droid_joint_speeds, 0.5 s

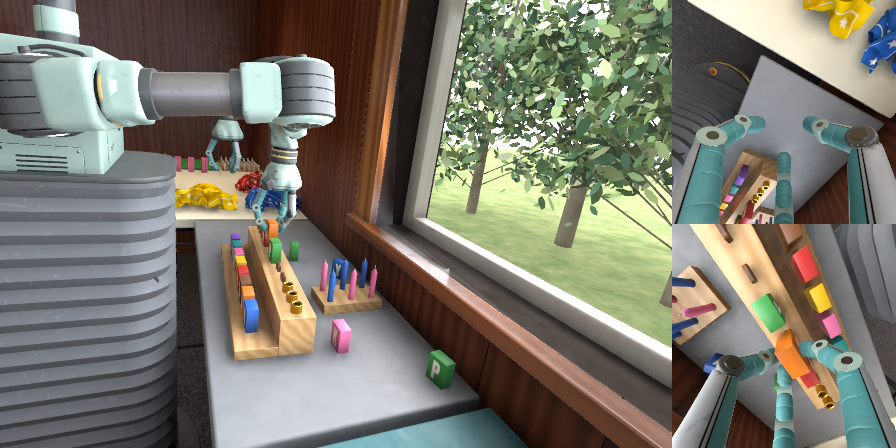R joints 98 18 -103 106 -111 93 121, 438 -31 145, -3 0 -100, -46 89 2, 20, tips 0 -13 147, 25 14 149, -11 8 146. L joints 104 78 -97 122 -122 115 63, 365 399 202, 0 0 -100, 54 84 -1, 49, tips 0 33 146, 28 -17 147, -28 -17 147. Torso joints 331. Base. Camera 230 -884 427, 37 88 -29, 93 -36 11

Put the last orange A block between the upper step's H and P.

[-0.01, 0.00, 0.00, -0.01, 0.00, 0.00, 0.00, 0.96, 0.000, 0.000, 0.000, 0.000, 0.000, 0.000, 0.000, 0.000, 0.000, 0.00, 0.00, 0.00, 0.00, 0.00, 0.00, 0.00, 0.65, 0.000, 0.000, 0.000, 0.000, 0.000, 0.000, 0.000, 0.000, 0.000, 0.000, 0.000, 0.000, 0.000]
